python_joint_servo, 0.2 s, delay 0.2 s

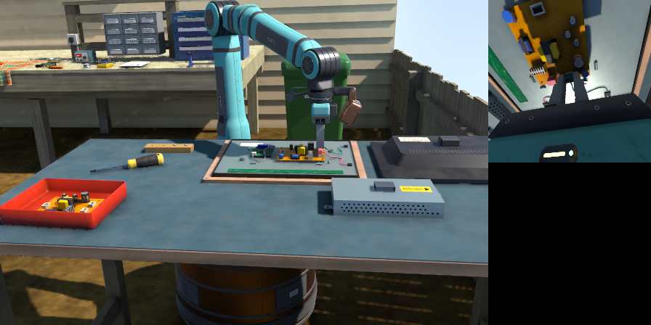R joints -37 -11 117 1 74 -52, 437 289 901, 0 1 -100, -100 2 0, 16. Base. Camera 1706 240 1296, -93 -12 -33, -12 99 -4
arm.servo_j([-0.650, -0.191, 2.040, 0.011, 1.283, -0.902])
arm.gripper.move(0.016)
base.move(0.000, 0.000, 0.000)

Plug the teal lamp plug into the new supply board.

arm.servo_j([-0.650, -0.190, 2.041, 0.012, 1.282, -0.902])
arm.gripper.move(0.000)
